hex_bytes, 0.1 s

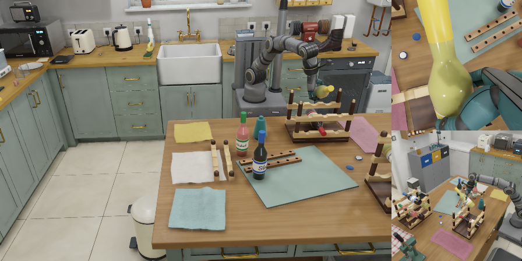R 571 640 1399, 70 67 26, -53 73 -44, 49, tips 14 10 105, 20 70 105, 5 72 105. Base. Camera 908, -2 51 86, 100 4 0

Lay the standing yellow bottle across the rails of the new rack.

72A81E82A8397A28CE94D800800800800800800800800800800800800
